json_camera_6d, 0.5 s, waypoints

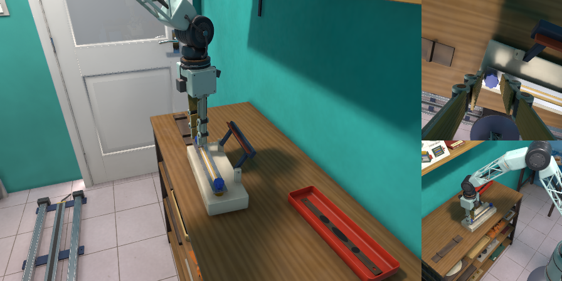R -40 -19 1006, 2 85 52, 46 46 -76, 38. Camera 613, -2 -85 -52
{"arm": {"position": [-0.040, -0.019, 1.006], "rotation": [0.890, -0.251, 0.380, 0.455, 0.456, -0.765], "gripper": 0.038}}

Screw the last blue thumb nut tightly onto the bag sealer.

{"arm": {"position": [-0.041, -0.019, 1.006], "rotation": [0.891, -0.251, 0.379, 0.454, 0.457, -0.765], "gripper": 0.000}}
